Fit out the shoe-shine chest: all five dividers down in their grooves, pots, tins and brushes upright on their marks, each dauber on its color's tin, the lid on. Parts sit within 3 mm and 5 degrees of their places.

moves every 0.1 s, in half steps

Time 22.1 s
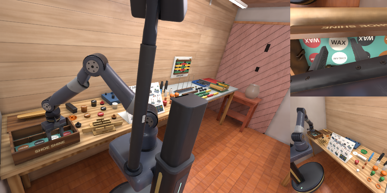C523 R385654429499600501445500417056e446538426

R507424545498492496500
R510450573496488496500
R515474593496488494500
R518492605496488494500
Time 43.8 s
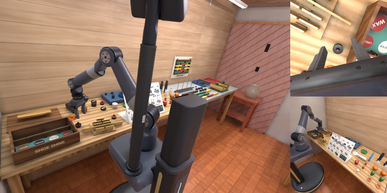C523 R405641473513599497474500404059e458531448

R524502606502510504500
R524502606504512506500
R524502604504512506500
R524502606502510504500
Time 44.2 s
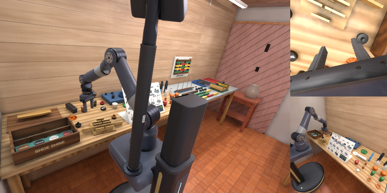C523 R411641499509600497465500406059e461534459

R524502604502510504500
R524502606504512504500
R524502604504512504500
R524502604504510506500
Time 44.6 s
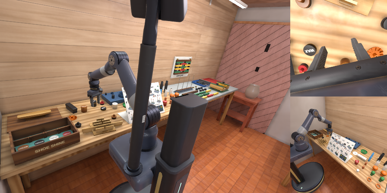C523 R416641518506600498458500409059e464539470

R524502606504510506500
R524504608504510504500
R522514599504512504500
R522530595504512504500
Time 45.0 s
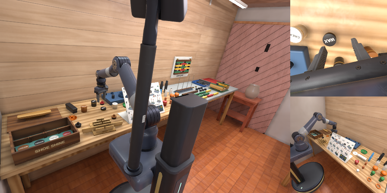C523 R422643544502600500450500414059e467547482

R518544571504510504500
R510550543502506504500
R503538516502504502500
hold
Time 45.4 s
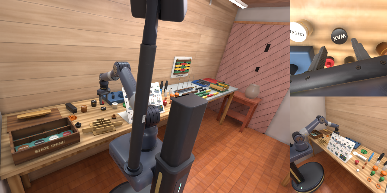C523 R424652552500600501446500416059e467556489

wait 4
R500502498
hold
hold
hold
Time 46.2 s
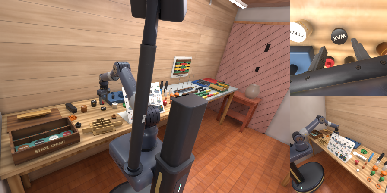C523 R424652552500600501446501416059e467556489

R500520496
R500542496
R500558496
R500562498
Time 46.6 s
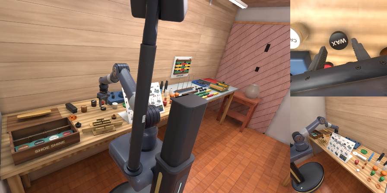C523 R424661551500600501446501416059e466560490

R500554498
R502534500
R502520500
R500510500
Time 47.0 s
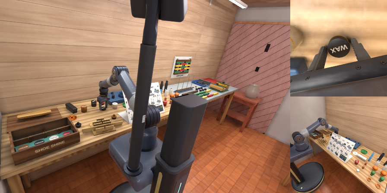C523 R424667551500600501446501416059e464564492

R500504498
hold
hold
R500502500500500500484
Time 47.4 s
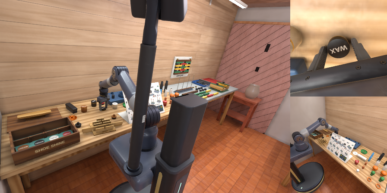C523 R424668551500600501446501416059e464564492

hold
hold
hold
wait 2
R502476500
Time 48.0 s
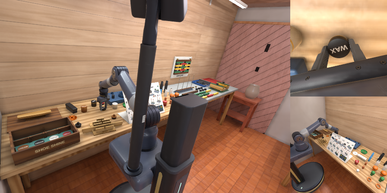C523 R424667551500600501446501416049e464564492

R502448500
R500420498
R496406492
R488408467
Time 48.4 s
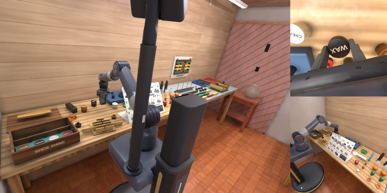C523 R423649550500600501445501416049e467556488

R479426441
R471456416
R466480404
R462496396
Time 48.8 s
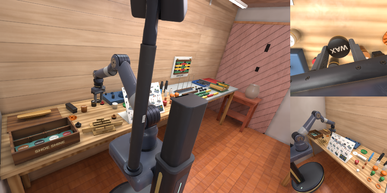C523 R416641532500600501446501416048e466543477

R462502396
R462504398
R462504398
R462504396
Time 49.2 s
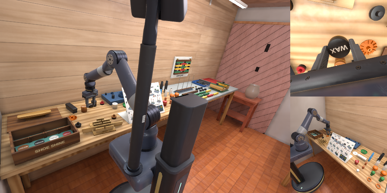C523 R408641512500600501446501416048e462537466

R464504398
R464502400
R462502396
R462504396
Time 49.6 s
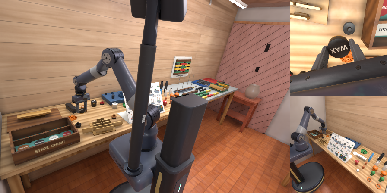C523 R399642487500600501446501416048e458534455

R462504398
R462504398
R462504398
R464504398
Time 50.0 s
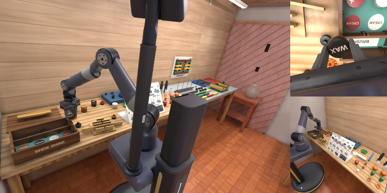C523 R390643465500600501446501416048e454533444

R462504398
R462502398
R464502398
R462502396
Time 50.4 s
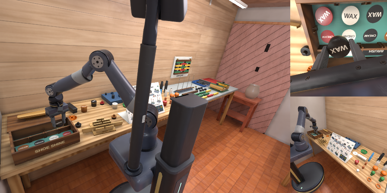C523 R382643445500600501446501416048e449535433

R464504400
R462504398
R464504402
R472504422
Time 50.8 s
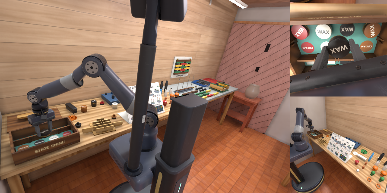C523 R374643424500600501446501416048e445539423

R481502445
R490502471
hold
hold
hold
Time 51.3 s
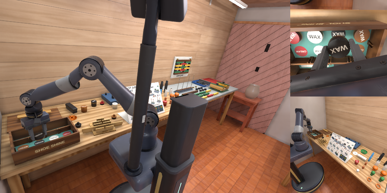C523 R371644416500600501446501416048e443542419

hold
R502500502
R502500504
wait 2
R502502500500502500500
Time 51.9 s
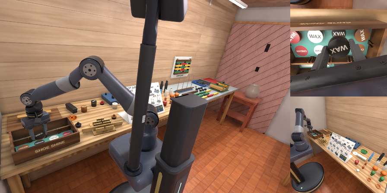C523 R371644416500600501446501416048e443541419

hold
R502504500
R502520500
R502538500
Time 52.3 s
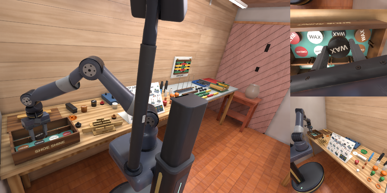C523 R371645416500600501445501417048e442542419

R502554500
R500560500
R500560500
R502556500
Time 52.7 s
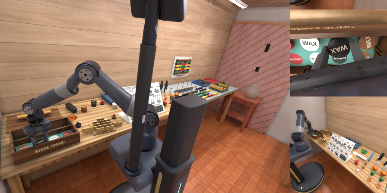C523 R371656416500600501445501417048e438548419

R502542500
R500528500
R502516500
R502508502
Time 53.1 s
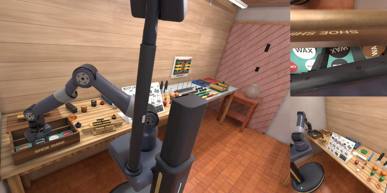C523 R371664416500600501445501416048e435552419

hold
hold
hold
R500502500500500500510
R500502500500500500507
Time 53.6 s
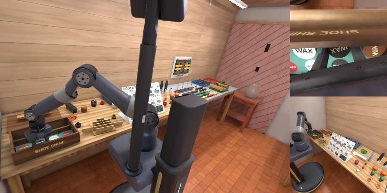C523 R371664416500600501445501416048e435552419

hold
R502500500
R502490500
R502472500
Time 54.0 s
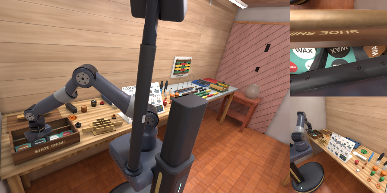C523 R371664416500600501445501417055e436551419

R500446500
R502420500
R511412515500494500467
R530426538500482500500
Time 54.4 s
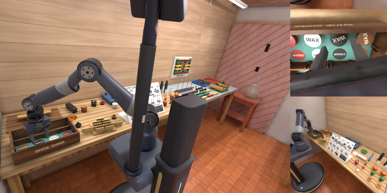C523 R371650416499600501445500416055e442543420

R546454563500474500500
R557476579500470500500
R563494586500468500500
R563500586500470500500
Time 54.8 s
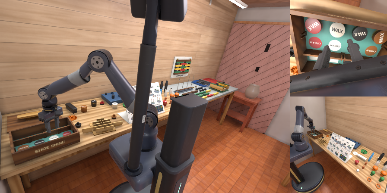C523 R383642433499600500466500406038e451533427

R563500586500470500500
R565500588502468498500
R565502588502468498500
R563502586500470500500
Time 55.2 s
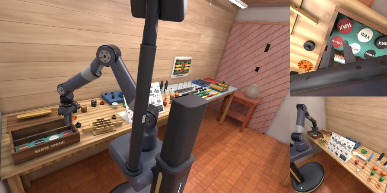C523 R397642451499600501488500401023e459528436

R565502590500468500500
R565500588502468500500
R563502586502468500500
R565502588500468500500
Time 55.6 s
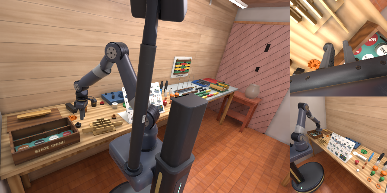C523 R411642470499600500512501401023e466524445

R563502586500468498500
R563502588502468498500
R561514584502468500500
R558530577502470500500
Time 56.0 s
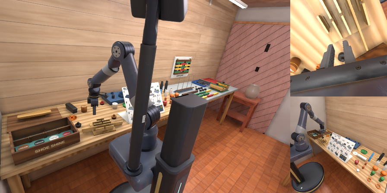C523 R425643488499600500535500406023e472524453

R547542561502474500500
R526546534500480500500
R511538515500486500500
hold
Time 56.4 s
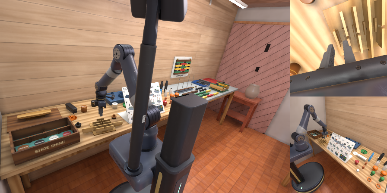C523 R432651497499600500550500413022e471528461

hold
hold
hold
hold
R498502498
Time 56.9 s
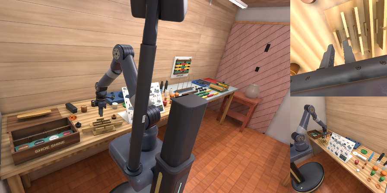C523 R432651497499600500550501413022e471528461

hold
hold
hold
R500528502
R498552506
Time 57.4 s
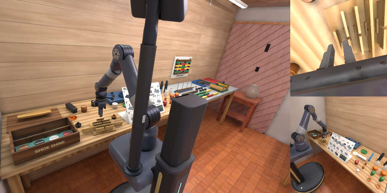C523 R431652497499600500550501413022e470529462

R498556504
R500542502
R502528500
R502514500
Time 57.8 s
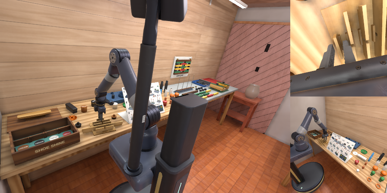C523 R431663498499600500550500413022e466535466

hold
hold
R502502498500500500478
hold
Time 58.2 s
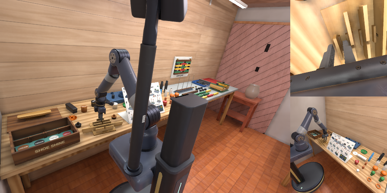C523 R431663498499600500550501413022e466535466

R500500500
hold
hold
hold
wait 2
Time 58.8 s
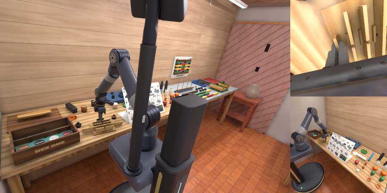C523 R431663498499600500550501413005e466535466

R502488500
R502472500
R500448500
R498430498500502498500
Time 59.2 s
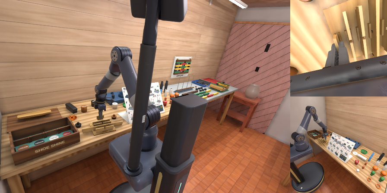C523 R431655498499600500550501413005e468531464

R488418491500514500500
R475422481500528500500
R454442467500534500500
R434462456500538500500
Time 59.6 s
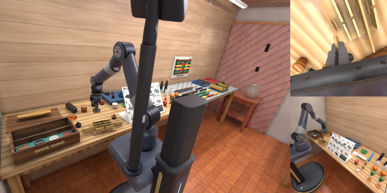C523 R423640493499600501531501405005e473524455

R427486448498538500500
R425500446498538500500
R423506445500538500500
R423506445500538502500
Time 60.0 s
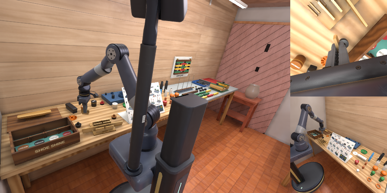C523 R407639481500600501503501400005e465527450

R425504448500538502500
R423504447498538502500
R423506447498538502500
R425506448500538500500
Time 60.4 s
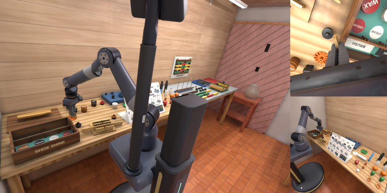C523 R390640470499600501474500403005e456532446

R425504446500538500500
R423504445500538502500
R423506445500540502500
R425506448500538500500
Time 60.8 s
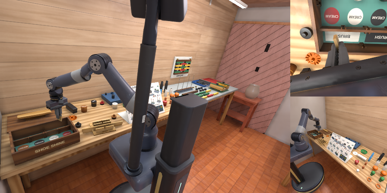C523 R373640459500600501448501415005e446540440

R425504448500538500500
R427504450500536502500
R438504456500532502500
R452504465500524502500
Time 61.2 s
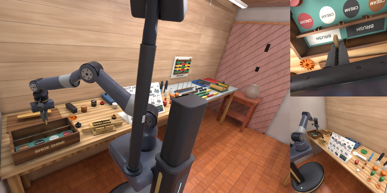C523 R359641450500600502430501429005e436551436

R473502480500514502500
hold
R502500502
hold
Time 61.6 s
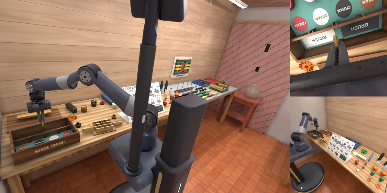C523 R355641447499600502425500434005e434554434

hold
hold
hold
R502500502
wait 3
R502526500
R502548500
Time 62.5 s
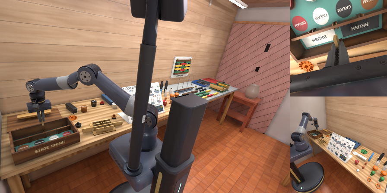C523 R355643447499600502425500433005e434555435

R502552500
R502538502
R500524502
R498518504
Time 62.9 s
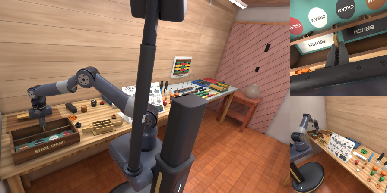C523 R355651448499600501425500433005e432559435

R498520502
R502526502
R502528502500500500500
R502522502
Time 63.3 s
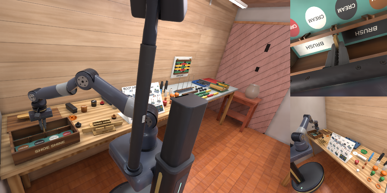C523 R355656448499600501425500433005e431562435

R502522502
R502526502
R502524500
R502518500
